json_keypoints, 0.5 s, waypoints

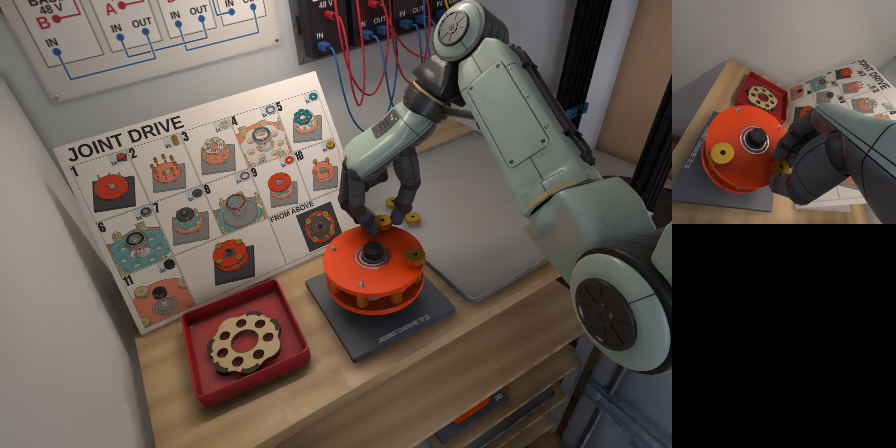R 580 3 116, 0 0 -100, 36 93 0, 19, tips 20 36 148, 31 74 150, 9 75 150, -13 51 67. Base. Camera 155 265 504, 72 -31 -62, -48 -87 -11
{"arm": {"points": [580.5, 3.5, 236.0, 573.3, -15.0, 116.1, 587.2, 21.4, 116.0], "thumb": [19.5, 36.4, 148.4], "index": [30.8, 74.4, 149.9], "middle": [8.5, 74.7, 150.0], "ring": [-13.3, 51.4, 67.2]}, "base": [0.0, 0.0, 0.000]}

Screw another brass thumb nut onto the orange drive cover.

{"arm": {"points": [580.0, 3.0, 235.9, 570.9, -5.2, 116.0, 588.8, 10.9, 115.9], "thumb": [21.5, 48.3, 145.5], "index": [29.7, 68.0, 147.9], "middle": [7.8, 69.2, 147.8], "ring": [-13.3, 51.9, 67.2]}, "base": [0.1, 0.0, 0.000]}
